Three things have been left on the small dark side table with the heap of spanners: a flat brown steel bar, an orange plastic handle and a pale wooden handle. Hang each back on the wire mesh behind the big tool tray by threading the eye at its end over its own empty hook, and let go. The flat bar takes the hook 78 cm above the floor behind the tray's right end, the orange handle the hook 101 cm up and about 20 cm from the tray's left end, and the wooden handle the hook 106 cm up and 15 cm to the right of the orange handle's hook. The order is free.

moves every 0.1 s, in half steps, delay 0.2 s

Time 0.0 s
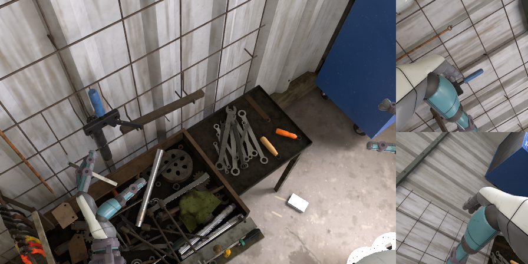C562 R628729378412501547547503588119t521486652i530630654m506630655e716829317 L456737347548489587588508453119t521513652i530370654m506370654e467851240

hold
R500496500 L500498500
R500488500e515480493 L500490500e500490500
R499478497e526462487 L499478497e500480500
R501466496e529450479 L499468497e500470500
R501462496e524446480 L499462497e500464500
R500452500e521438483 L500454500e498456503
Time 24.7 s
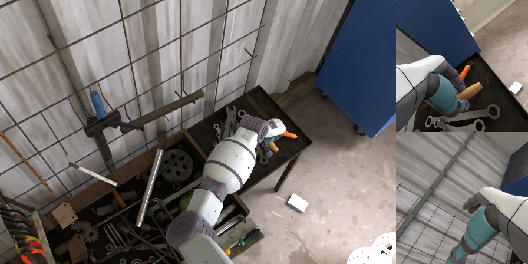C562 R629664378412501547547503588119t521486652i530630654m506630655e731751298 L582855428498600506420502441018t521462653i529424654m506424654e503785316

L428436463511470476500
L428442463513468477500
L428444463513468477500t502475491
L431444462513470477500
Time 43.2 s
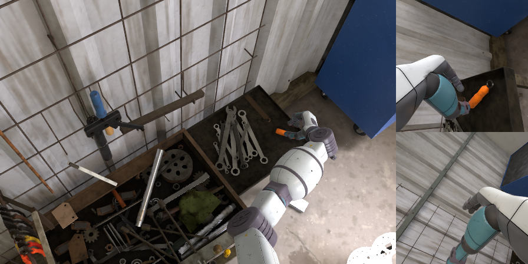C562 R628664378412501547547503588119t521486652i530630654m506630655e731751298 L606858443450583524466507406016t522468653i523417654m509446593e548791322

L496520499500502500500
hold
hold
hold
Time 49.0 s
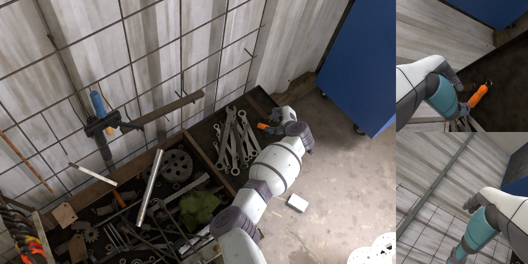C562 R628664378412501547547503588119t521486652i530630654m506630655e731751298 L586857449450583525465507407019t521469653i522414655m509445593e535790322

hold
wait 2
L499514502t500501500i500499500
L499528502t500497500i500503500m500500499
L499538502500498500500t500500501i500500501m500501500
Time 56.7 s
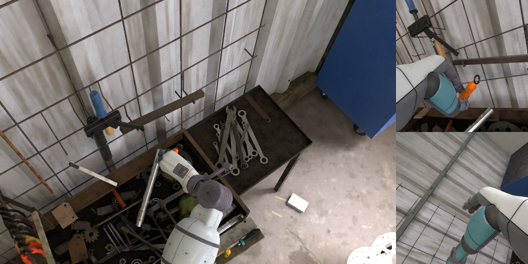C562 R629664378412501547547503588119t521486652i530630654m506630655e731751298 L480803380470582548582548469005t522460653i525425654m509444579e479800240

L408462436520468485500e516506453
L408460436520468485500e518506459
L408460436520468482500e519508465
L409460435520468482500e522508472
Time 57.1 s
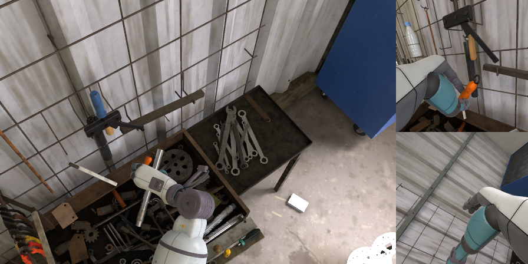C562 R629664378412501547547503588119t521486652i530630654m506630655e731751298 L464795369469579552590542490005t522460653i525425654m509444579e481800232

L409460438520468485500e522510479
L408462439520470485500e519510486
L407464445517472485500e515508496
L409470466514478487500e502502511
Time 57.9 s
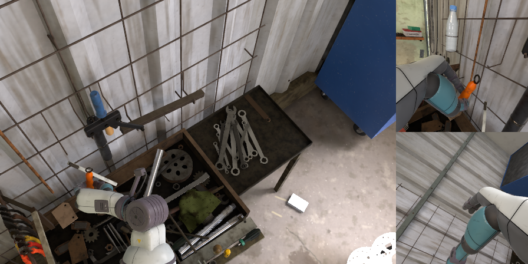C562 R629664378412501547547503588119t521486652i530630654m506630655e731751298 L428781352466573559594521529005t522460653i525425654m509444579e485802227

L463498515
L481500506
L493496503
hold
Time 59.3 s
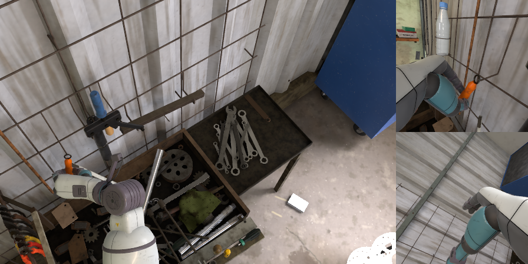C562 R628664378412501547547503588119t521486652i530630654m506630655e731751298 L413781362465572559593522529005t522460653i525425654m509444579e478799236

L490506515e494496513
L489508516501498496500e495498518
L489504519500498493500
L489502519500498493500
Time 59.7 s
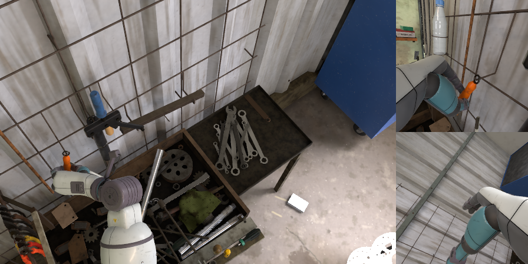C562 R629664378412501547547503588119t521486652i530630654m506630655e731751298 L411782365465573559593522529005t522460653i525425654m509444579e477798239

L491502513
L495500507499500497500
hold
hold
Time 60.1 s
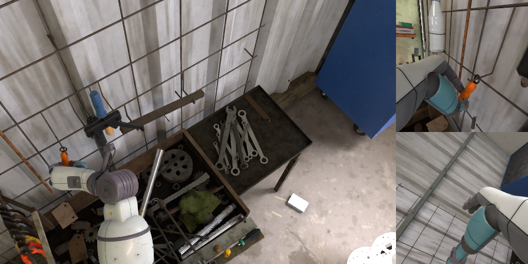C562 R628664378412501547547503588119t521486652i530630654m506630655e731751298 L409783369467574559594518530005t522460653i525425654m509444579e476797244

hold
Lt502489497i501510497
Lt500499500i500501500
Lt500501500i500499500
hold
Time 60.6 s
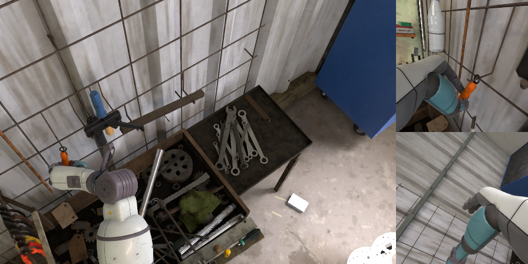C562 R628664378412501547547503588119t521486652i530630654m506630655e731751298 L409783369467574558594518530006t522460653i524424655m509444579e476797244

Lt500501500i500500499
Li500499500
Lt501504500i500495500m500500501
Lt500509500i498491500m500501506
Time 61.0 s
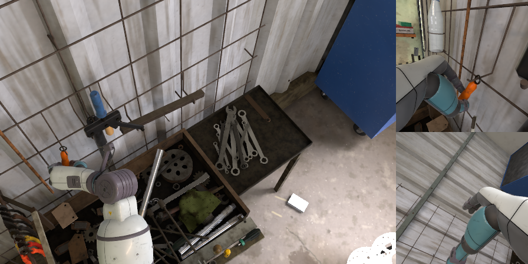C562 R629664378412501547547503588119t521486652i530630654m506630655e731751298 L409783369467574558594518530009t521462653i524422654m509444579e476797244

Lt500508500m500502509
Lm500501509
Lt500501500m500500507
Lm500500503
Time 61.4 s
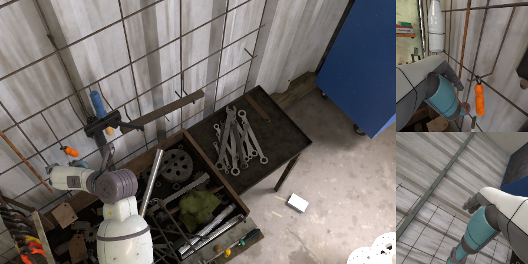C562 R629664378412501547547503588119t521486652i530630654m506630655e731751298 L409783369467574558594518530020t522470653i523414654m509446586e476797244

Lm500500503
hold
hold
hold
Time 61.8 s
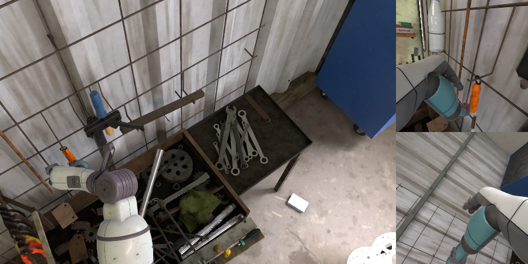C562 R629664378412501547547503588119t521486652i530630654m506630655e731751298 L409783369467574558594518530021t522471653i522413654m509446592e476797244

L506498492
L516494480
L527490468
L537484457
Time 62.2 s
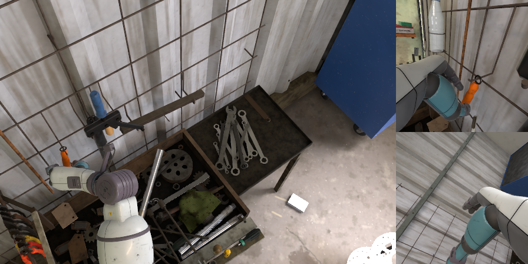C562 R628664378412501547547503588119t521486652i530630654m506630655e731751298 L411782367467574558594517530021t522471653i522413654m509446593e476798242

L543486452e516508460
L547486453e515508457
L546488459e515506464
L537490467
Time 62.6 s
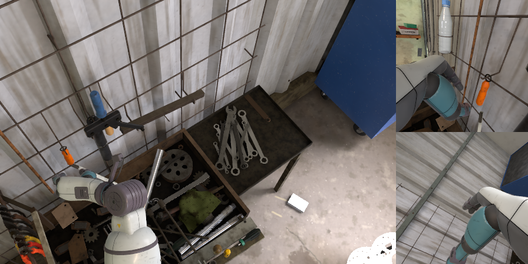C562 R629664378412501547547503588119t521486652i530630654m506630655e731751298 L419779358467574559594518530021t522471653i522413654m509446593e480800235

L524494480
hold
L501500498
hold
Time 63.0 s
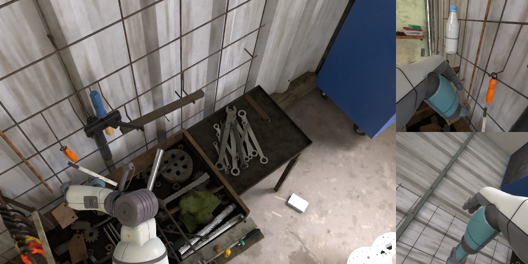C562 R629664378412501547547503588119t521486652i530630654m506630655e731751298 L424778353467574559594518530021t522471653i522413654m509446593e482801231

hold
hold
hold
hold
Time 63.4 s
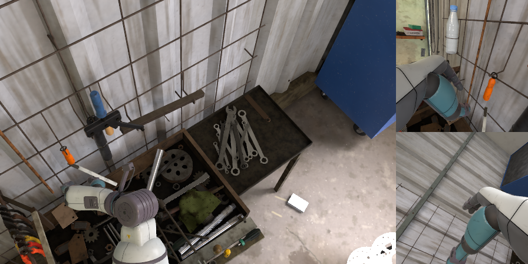C562 R629664378412501547547503588119t521486652i530630654m506630655e731751298 L424778353467574558594518530021t522471653i522413654m509446593e482801231

hold
hold
hold
Lt500502501i500496501
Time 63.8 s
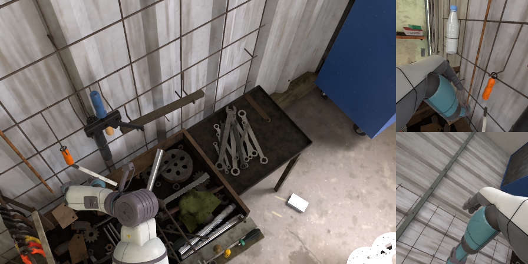C562 R628664378412501547547503588119t521486652i530630654m506630655e731751298 L424778353467574558594518530021t522471653i522413654m509446593e482801231

Lt500513502i499486502
Lt500527502i499470501
Lt500531500i499467498
Lt500528497i500477497
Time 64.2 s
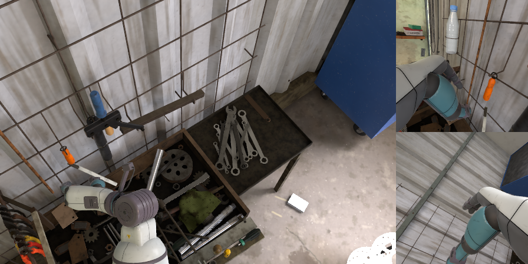C562 R629664378412501547547503588119t521486652i530630654m506630655e731751298 L424778353467574558594518530043t521485655i521396657m509446593e482801231

Lt500517496i500488497
hold
hold
hold
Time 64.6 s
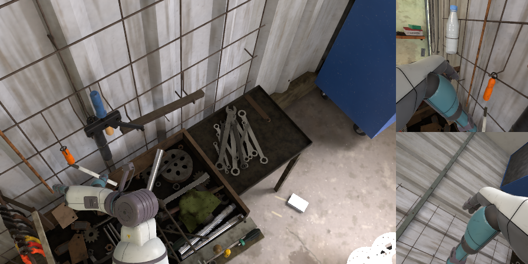C562 R629664378412501547547503588119t521486652i530630654m506630655e731751298 L424778353467574558594518530083t521513652i521372653m509446593e482801231

Lt500501500e514510507
Le540528523
Le563540539
Le573542546
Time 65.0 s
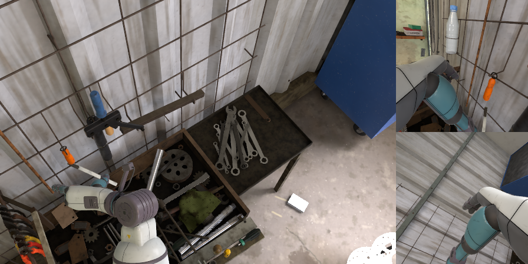C562 R628664378412501547547503588119t521486652i530630654m506630655e731751298 L424778353468574558594517530085t521514652i521371653m509446593e485803233

Le574538548
L500502500e575536549
Le576532552
Le576528555
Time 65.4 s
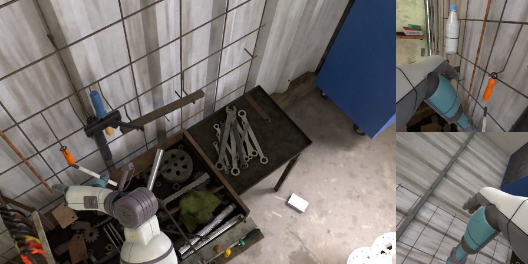C562 R628664378412501547547503588119t521486652i530630654m506630655e731751298 L424778353468574558594517530085t521514652i521371653m509446593e496809240

L507500505499502502500t500497501i500503501e561520542
L515500506497510505500t500494502i500506502e532510510
L526498511495518507500t500491501i500509501e504502476
L537498513494526508500t500489501i500510501
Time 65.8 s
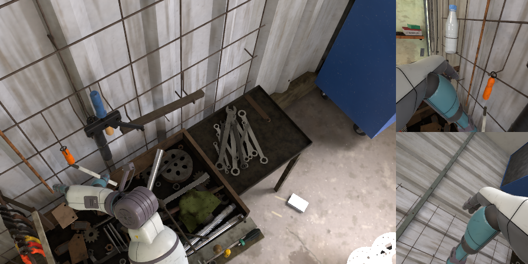C562 R629664378412501547547503588119t521486652i530630654m506630655e731751298 L425778353469575559594519527081t521511653i521374654m509446593e511815250

L545496519493532510500t500490500i500510500
L550496520492534512500t500490500i500510500
L551494521492536512500t500490500i500510500
L553496522490538510500t500491499i500510495e460484446
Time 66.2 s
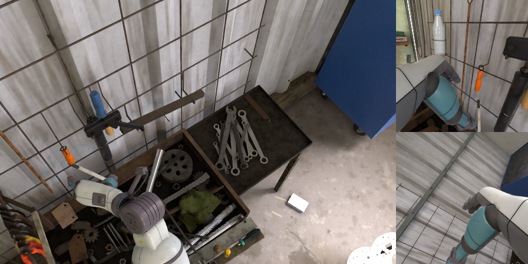C562 R629664378412501547547503588119t521486652i530630654m506630655e731751298 L434777357475576560596526507060t522497654i521388655m509446593e508814241

L553496522490538510500t500491495i501510490
L552494524492538512500t501490488i502509485
L552496524492538512500t502490484i503508486
L553494522492540512500t502493486i503508491
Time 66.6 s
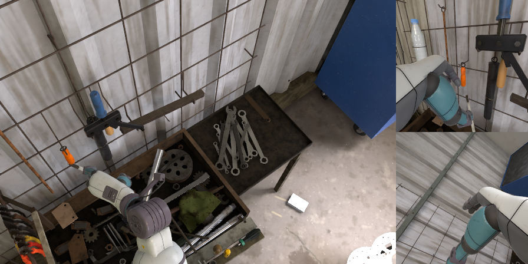C562 R628664378412501547547503588119t521486652i530630654m506630655e731751298 L445776361484578560592534481038t522484648i523404644m509446593e501810232

L553494522490540510500t501494491i501504496
L553494522490538510500t500495496i500503499e436462470
L552494524490538510500i500502500
L553496525492538509500i500502500
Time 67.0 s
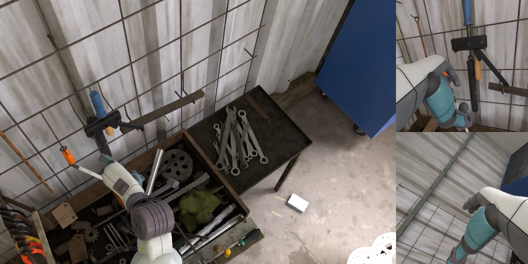C562 R629664378412501547547503588119t521486652i530630654m506630655e731751298 L456775365493581558581539456025t524474633i525411635m509446593e490805225

L553494525492538509500t500499500
L553496525490538510500i500501500
L555496526490538510500t500497499i500503499m500500498
L556498529490538510500t501500500i500500501m499500500
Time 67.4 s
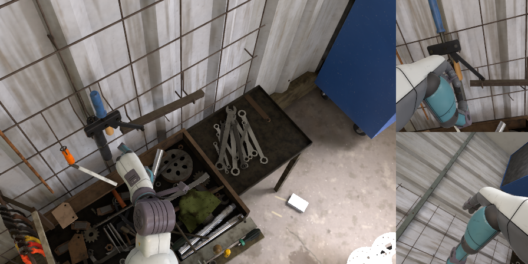C562 R629664378412501547547503588119t521486652i530630654m506630655e731751298 L467775370500585553563541434022t524472633i525413635m509446593e477797223

L557498530490538510500t500499500i500499500e429444512
L558500533490538510500
L561504535490538510500
L562506538492538509500
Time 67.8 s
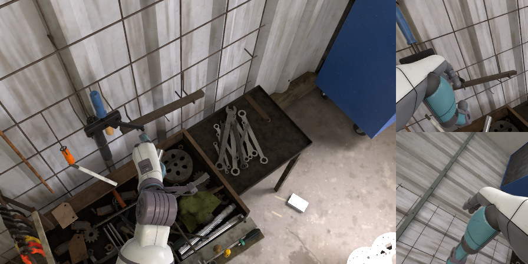C562 R628664378412501547547503588119t521486652i530630654m506630655e731751298 L477775374505588547544541420021t524471633i525413635m508446592e467789225

L565508543492538509500
L568512549490538510500
L570516553490538510500
L572520554490538510500
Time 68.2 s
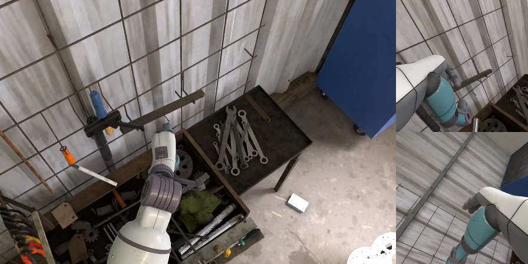C562 R628664378412501547547503588119t521486652i530630654m506630655e731751298 L491777382510591540519538409021t524471633i525413635m508446592e455778233

L575522557489538509500
L576520559490538510500
L571520559490536510500
L569520555492536509500
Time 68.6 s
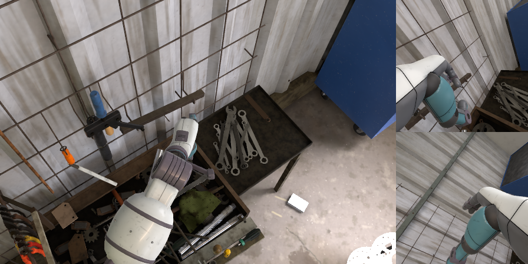C562 R628664378412501547547503588119t521486652i530630654m506630655e731751298 L506781392511595530491531405021t524471633i525413635m508446592e445766250

L566520553492534509500e521504592
L569522555492534509500e561560591
L578528559490536508500e578574598
L582532568492536509500e573548606
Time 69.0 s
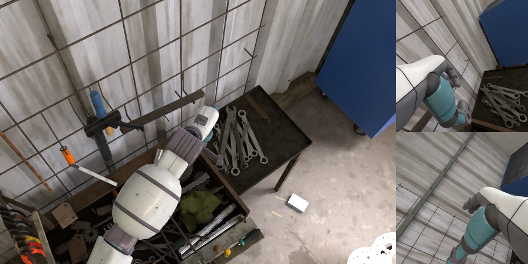C562 R628664378412501547547503588119t521486652i530630654m506630655e731751298 L520786402509597522466523409021t524471633i525413635m508446592e444758270

L583538574492532509500
L579544576494528508500
L576548577495524507500
L570556578495520507500
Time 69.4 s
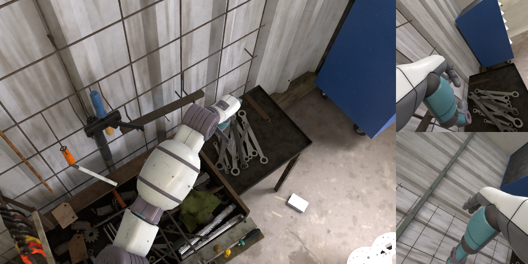C562 R628664378412501547547503588119t521486652i530630654m506630655e731751299 L538794417507599513442514420021t524471633i525413635m508446592e463770295

L569558579497516505500
L566558580497514505500
L566558580497514505500
L565558579498514506500
